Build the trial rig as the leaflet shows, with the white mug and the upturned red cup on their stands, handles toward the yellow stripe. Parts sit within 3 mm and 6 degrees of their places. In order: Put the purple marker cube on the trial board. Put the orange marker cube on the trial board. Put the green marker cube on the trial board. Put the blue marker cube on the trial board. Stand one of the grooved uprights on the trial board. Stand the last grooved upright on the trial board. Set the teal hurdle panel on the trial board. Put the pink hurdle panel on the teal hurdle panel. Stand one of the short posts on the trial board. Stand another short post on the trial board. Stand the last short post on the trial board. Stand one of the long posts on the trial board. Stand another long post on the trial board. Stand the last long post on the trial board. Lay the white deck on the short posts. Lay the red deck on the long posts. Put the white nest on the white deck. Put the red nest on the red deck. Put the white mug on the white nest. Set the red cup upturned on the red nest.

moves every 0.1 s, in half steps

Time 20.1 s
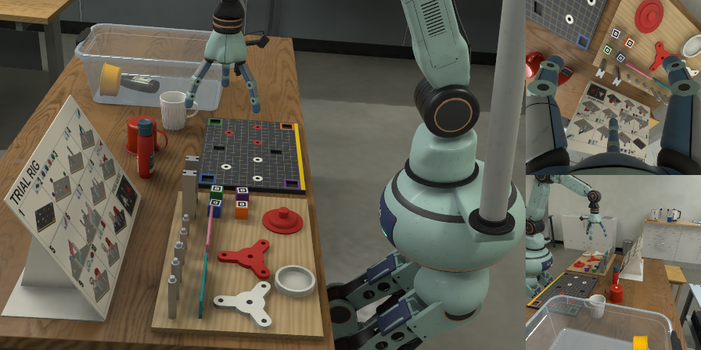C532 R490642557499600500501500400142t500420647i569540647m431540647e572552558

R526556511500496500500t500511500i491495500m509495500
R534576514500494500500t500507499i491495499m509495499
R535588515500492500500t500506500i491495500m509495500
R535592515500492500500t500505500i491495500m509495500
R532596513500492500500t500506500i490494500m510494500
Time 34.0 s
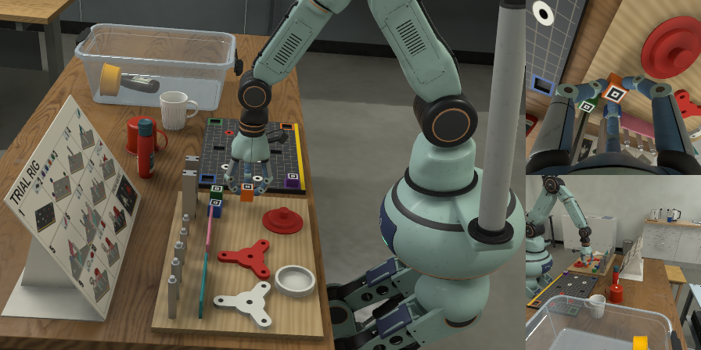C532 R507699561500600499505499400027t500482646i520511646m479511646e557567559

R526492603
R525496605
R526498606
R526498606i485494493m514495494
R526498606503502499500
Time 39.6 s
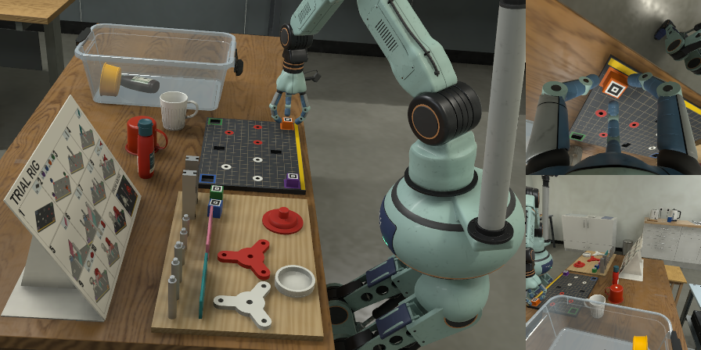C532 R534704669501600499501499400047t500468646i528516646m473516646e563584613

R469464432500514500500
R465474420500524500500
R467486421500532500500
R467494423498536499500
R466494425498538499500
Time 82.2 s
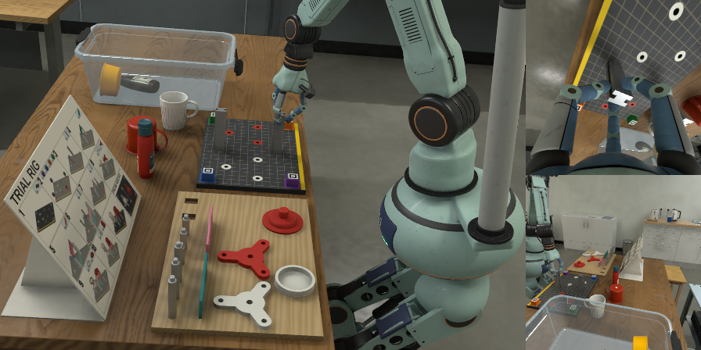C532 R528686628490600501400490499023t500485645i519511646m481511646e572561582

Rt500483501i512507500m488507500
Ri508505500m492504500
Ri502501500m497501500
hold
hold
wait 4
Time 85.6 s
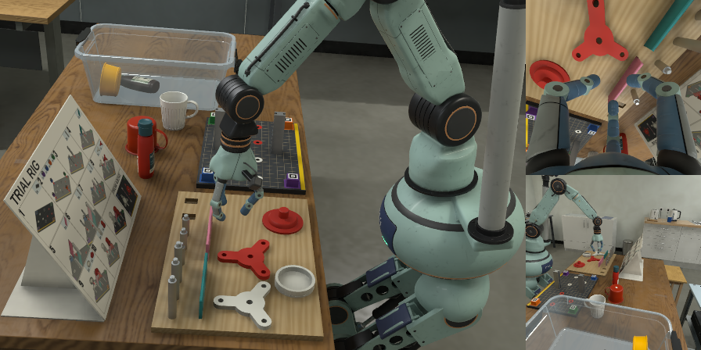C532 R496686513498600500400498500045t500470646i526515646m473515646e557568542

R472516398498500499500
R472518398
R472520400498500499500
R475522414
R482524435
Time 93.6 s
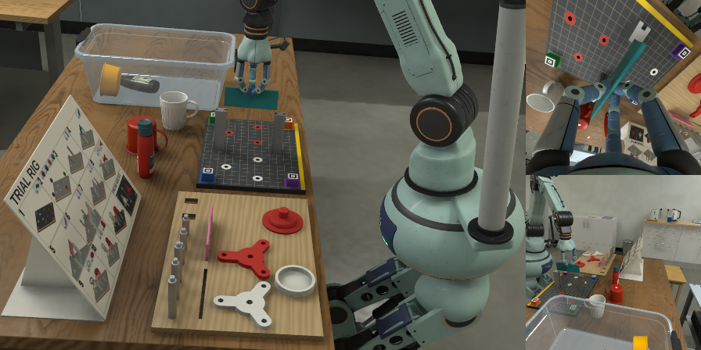C532 R506668628500600501501501400002t500489646i505505646m494505644e565564581

R501508487515498498500
R502508489513498498500
R502506497
R502508501
R499512502
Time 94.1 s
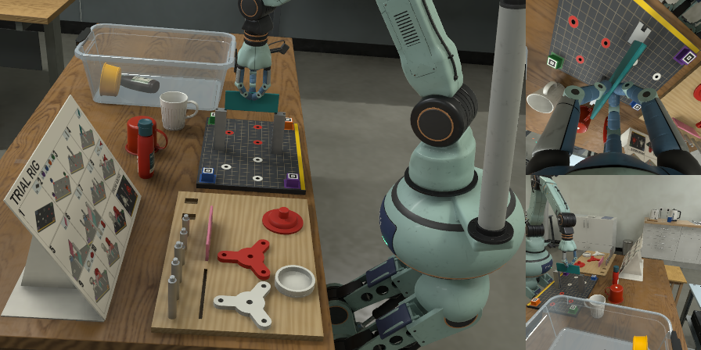C532 R506670627502600508502508400002t500489646i505505646m494505644e566564579

R500514500
R500518500
R500530500
R500542500
R500554500
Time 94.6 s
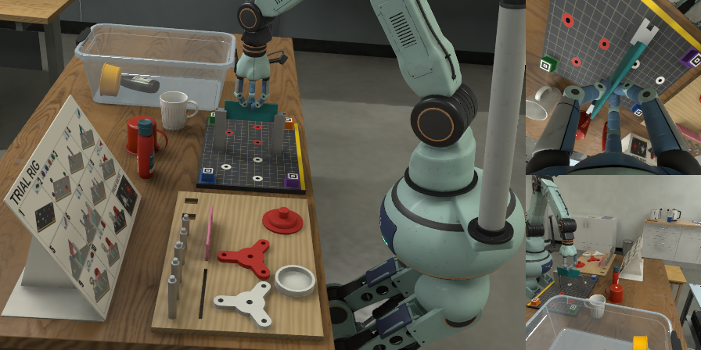C532 R506679627502600508502508400002t500489646i505505646m494505644e563566581

R501564498
R501568498
R500566500
R500562500
R502552501
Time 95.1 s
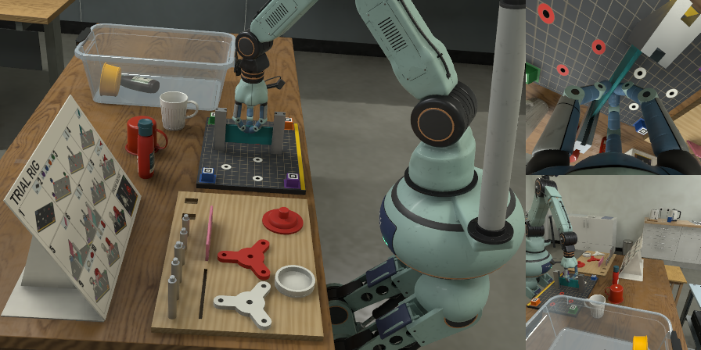C532 R506696627502600508503508400002t500489646i505505646m494505644e555573585

R502538501
R501524498
R501510498
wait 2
Rt500508496i491493494m508495495
Rt500501500i499500500m501500500
Rt500498500i502501500m498501500
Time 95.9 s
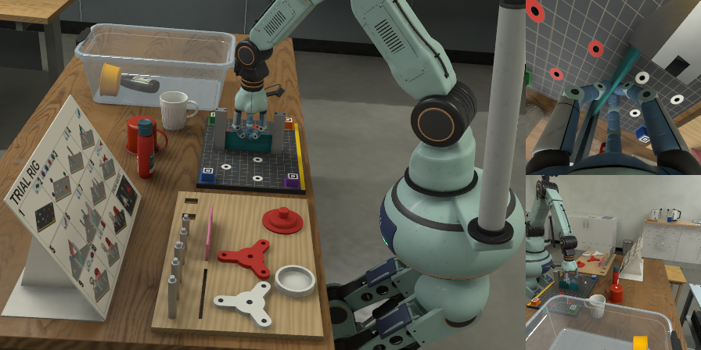C532 R506700627501600508503508400003t500488647i505505646m493505645e553575587

Rt500496500i504502500m497502500
Rt500490499i512505500m491505500
Rt500488499i513505500m490505501
Rt500493500i511504501m491504502
hold
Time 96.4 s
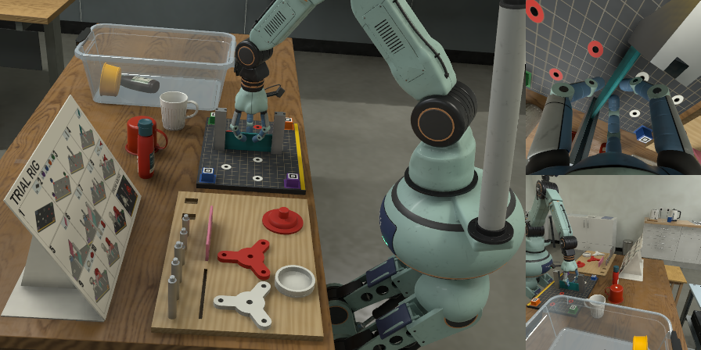C532 R506701627501600508503508400027t500476646i517511646m483511645e553575587

Rm497501501
Rt500501500
hold
Rm499500500
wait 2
R500488500
R500468500
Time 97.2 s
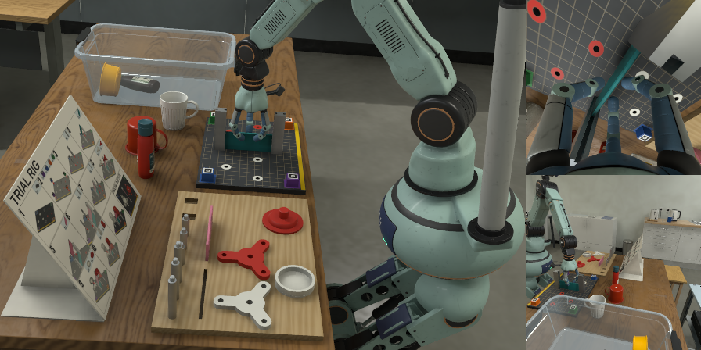C532 R506699627501600508503508400030t500477646i519511647m480512646e553575586

R497458479500504500500
R490462444500512500500
R485472422500520500500
R486484421499528502500
R486494423499534502500
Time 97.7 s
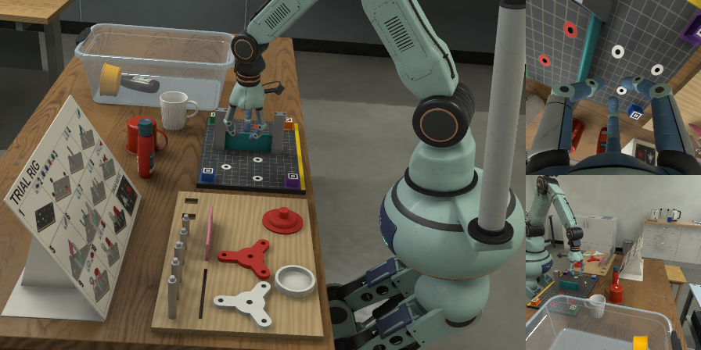C532 R503691610501600508485508402030t500477646i519511647m480512646e557569578

R488498429499536502500
R486500428499536502500
R486500428499536502500
R488500429499536502500
R488500429498536503500
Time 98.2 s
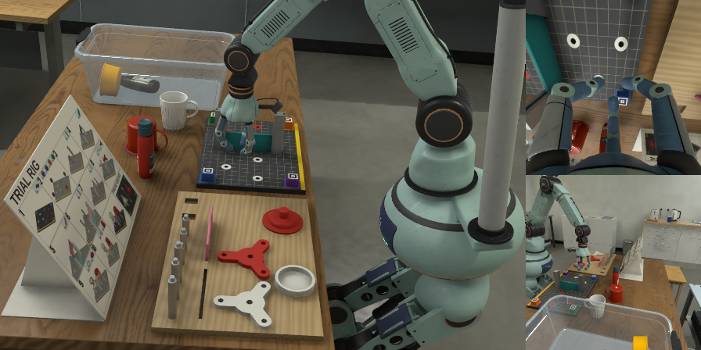C532 R499691591502600507453508412030t500477646i519511647m480512646e557568570

R488500429496534502500
R488500429497534501500
R488500429499536502500
R487500431498536503500
R486500428498536503500
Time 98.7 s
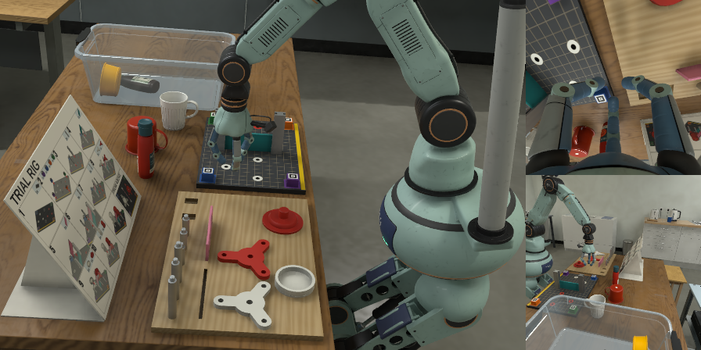C532 R496691571502600505426505433030t500477646i519511647m480512646e556568563

R487500431496536502500
R488500429496536502500
R488500429497536501500
R488500429497534501500
R486500428496536502500
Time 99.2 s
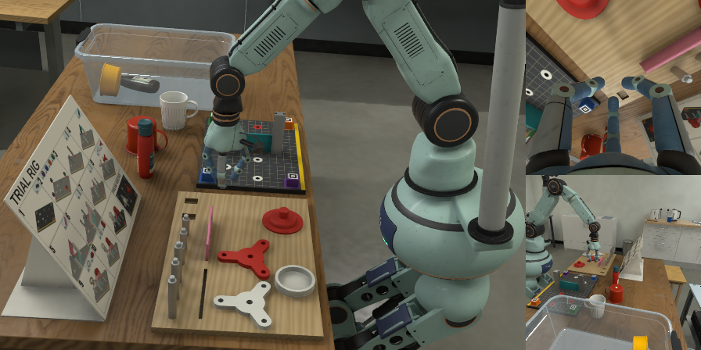C532 R492691552502600503408503461030t500477646i519511647m480512646e554569556

R487500431498536503500
R488502429498536503500
R489504427496534502500
R487506426496534502500
R486510428496528502500
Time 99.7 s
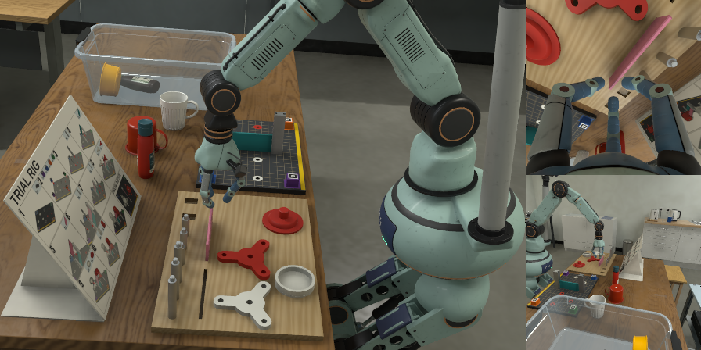C532 R488692532500600501400500493030t500477646i519511647m480512646e552572549

R488514436496518502500
R492516453499510502500
R495514474
R497512489
R500508496
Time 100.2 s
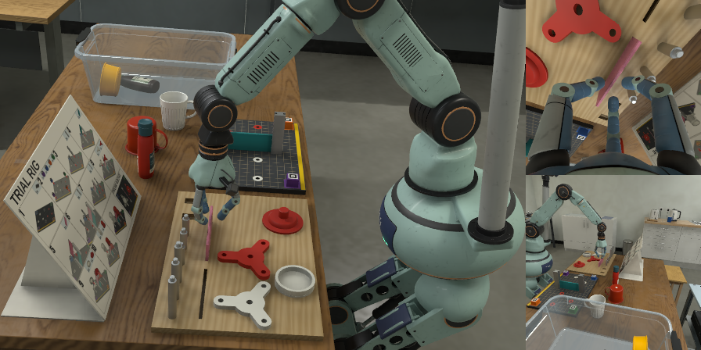C532 R487695523499600500400499499030t500477646i519511647m480512646e548575544

R501504498
R500502500
hold
hold
hold
R502512501498500499500
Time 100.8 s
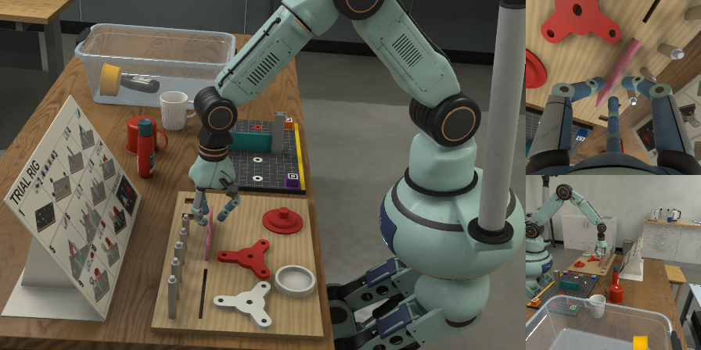C532 R487696523499600500400499499030t500477646i519511647m480512646e548576544

R502524501
R500528500
R500524500
R500518500
R500510500
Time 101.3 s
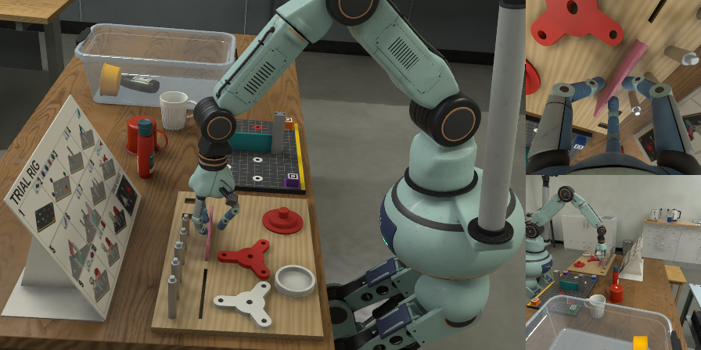C532 R487702523500600499400500499030t500477646i519511647m480512646e545579543

R500504500
hold
hold
Rt500505500i496497500m504498500
hold
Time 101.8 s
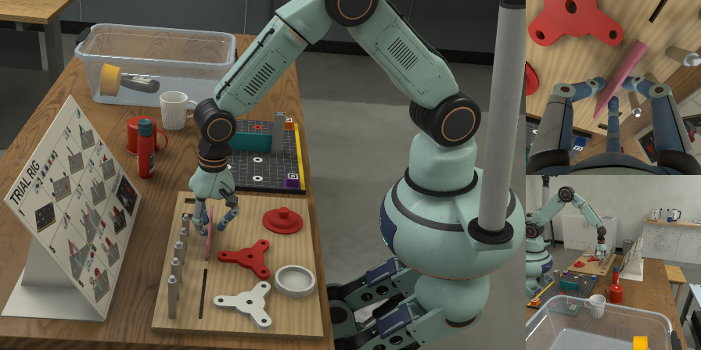C532 R487702523499600499400499499026t500479647i518510647m481511647e545579543

Rt500505500i496497500m504498500
Rt500505500i495498500m504497500
Rt500505500i495498500m504497500
Rt500505500i495498500m504497500
Rt500505500i495497500m504498500
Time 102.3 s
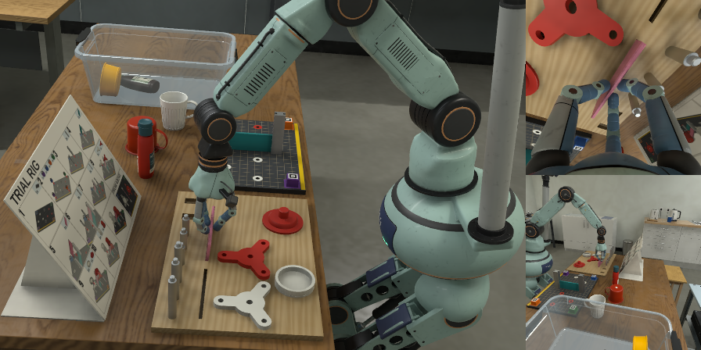C532 R487702523499600499400499499012t500486647i512507647m487507647e545579543

Rt500505500i495497500m505498500
Rt500499500i495497500m505497500
Rt500499499i494496499m505497499
Rt500499499i499498499m505496499
Rm505496499
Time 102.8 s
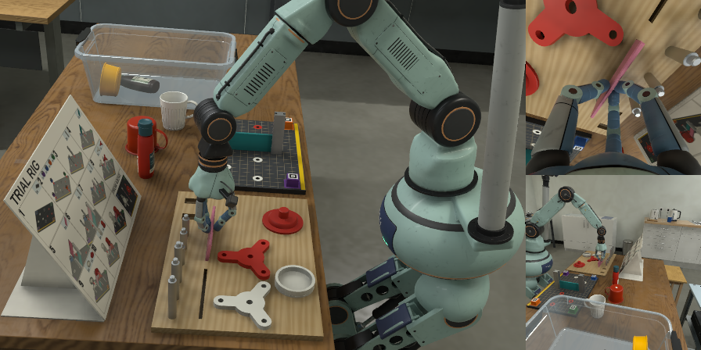C532 R487702523499600499400499499006t500485647i508506647m493505647e545579543

Ri498498498m501498499
Rt500508497i490493495m508495495
Rt500514493i482489489m515491489
Rt500517491i479487485m519488485
R500498500
R500488500i480487485
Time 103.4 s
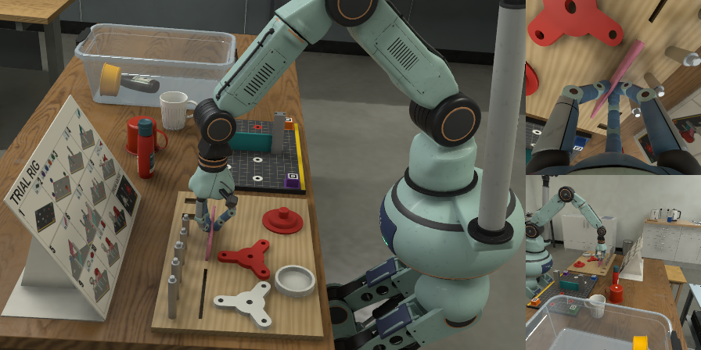C532 R487702523499600499400499499002t500487646i505504646m494504646e545579543

R501478503
R503466514
R505458529500496500500
R508456555500484500500
R512460576500474500500
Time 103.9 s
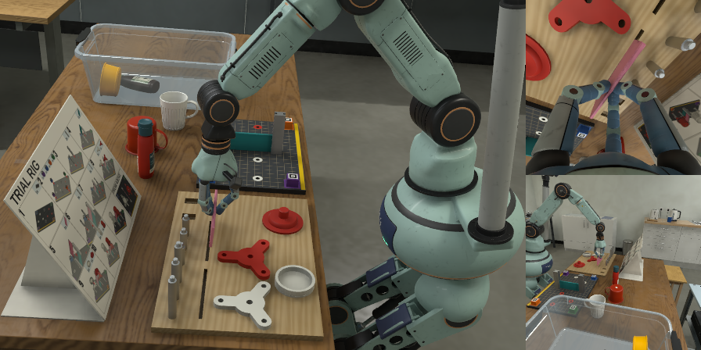C532 R488693529499600499400499494001t500487646i505504646m494504646e550573547

R515466582500468500500
R514470579501464498500
R514474577501462498500
R512476576502462501500
R513476578502462501500
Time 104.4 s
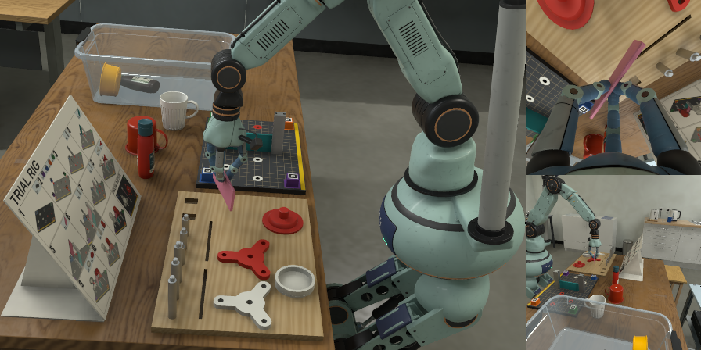C532 R492685551499600499408499461001t500487646i505504646m494504646e558566556

R514476577501462498500
R514476577501462498500
R512476576502462501500
R514476577502462501500
R514476577503462499500
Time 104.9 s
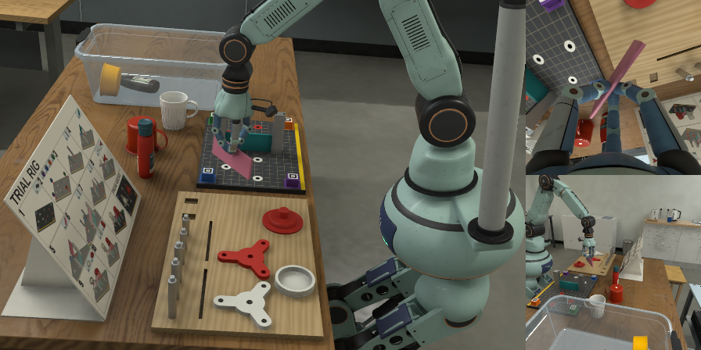C532 R496679572499600499427499432001t500487646i505504646m494504646e563563563

R514478577501462498500
R512476576501462498500
R512476576502464501500
R514476577502464501500
R514476577501462498500
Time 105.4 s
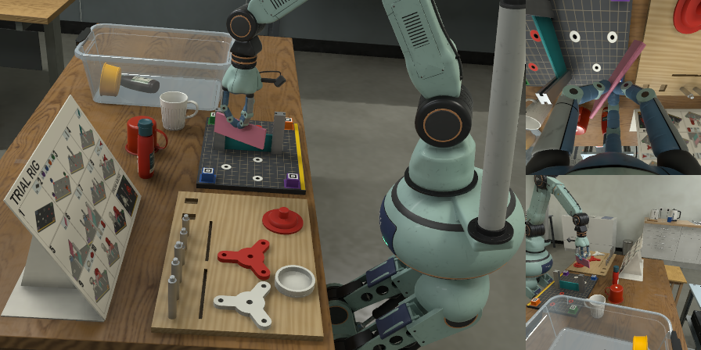C532 R500672593500600499455499411001t500487646i505504646m494504646e567561569

R512478576501462498500
R514478577502462501500
R514478577502462501500
R515478582501464498500
R514482584501466498500
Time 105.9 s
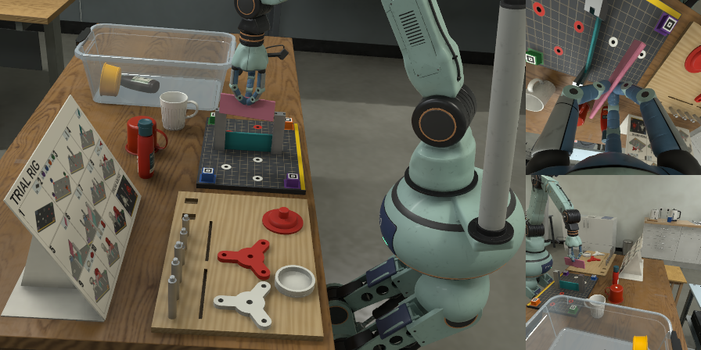C532 R504666614500600499489499401001t500487646i505504646m494504646e568562575

R512492576502476501500
R511502561502488501500
R507508537
R502514515
R500512504
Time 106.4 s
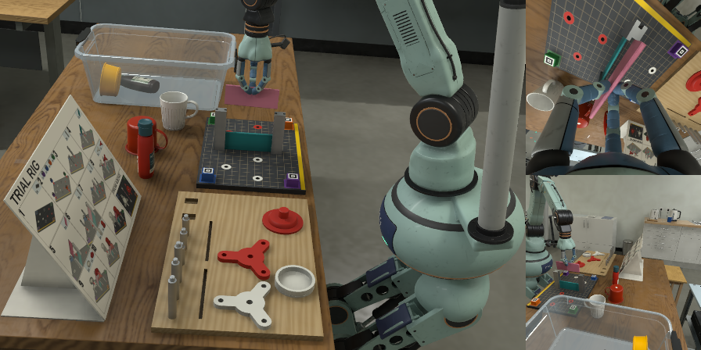C532 R506667628500600500501500400001t500487646i505504646m494504646e566564581

R500506500
R500502500
hold
hold
hold
R500504493508496498500
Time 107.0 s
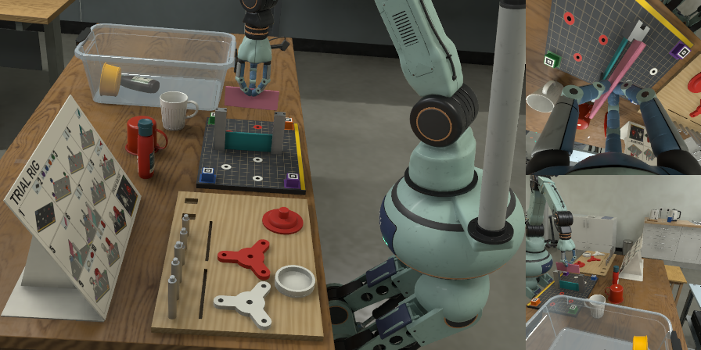C532 R506668628500600501501501400001t500487646i505504646m494504646e566564581

R500508488515494495500
R499508490511496497500
R500506496
R502508501
R502510501
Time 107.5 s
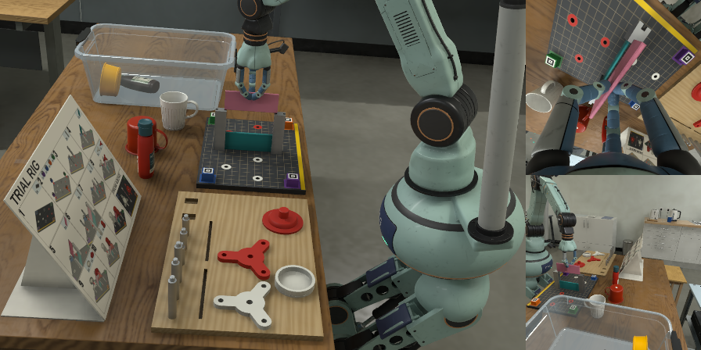C532 R506670627502600507504507400001t500487646i505504646m494504646e566564579

R500512500
R500514500
R500520500
R500528500
R500540500
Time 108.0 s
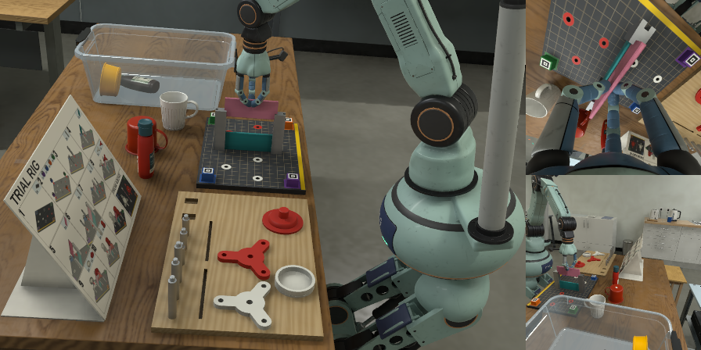C532 R506676627502600507504507400001t500487646i505504646m494504646e564565580

R500548500
R500546500
R501538498
R501526498
R500516500
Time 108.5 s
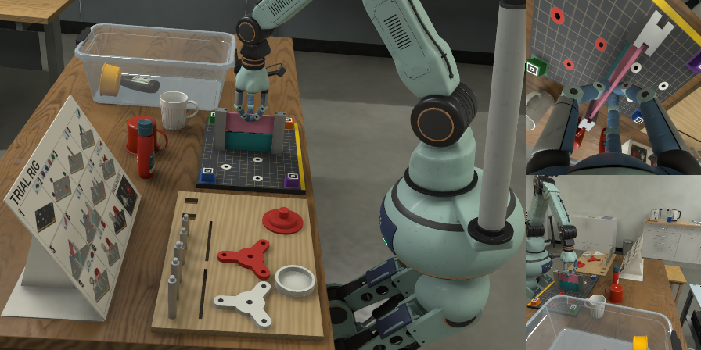C532 R506686627502600507504507400001t500487646i505504646m494504646e559569583

hold
R500502500
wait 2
Rt500508496i490494494m510494494
Rt500499500i499500500m501500500
Rt500498500i502501500m498501500
Rt500496500i504502500m497502500
Rt500490500i512506500m490506500
